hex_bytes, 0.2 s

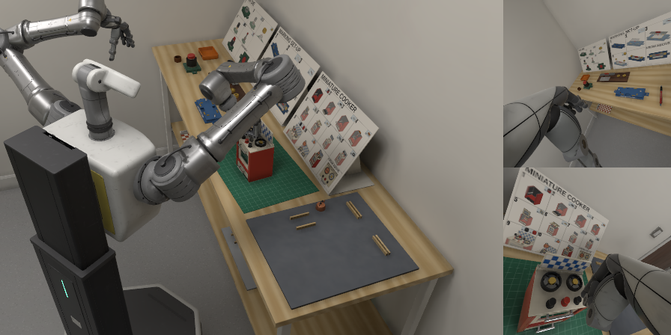R 21 968 1361, 6 100 -1, 98 -6 -18, 0, tips 23 50 88, 18 57 136, 6 47 82, -11 44 72. L -447 770 1609, 0 100 0, -30 0 -95, 104, tips 9 10 133, 25 -112 135, 6 -113 135, -11 -113 131. Base. Camera 1148, 2 63 78, 100 -3 0

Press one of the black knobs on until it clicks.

7F98038097CD815765FFF8008008008047E87FA800800800800800800800800800800800800000800800800800800800800800800800800800800800800
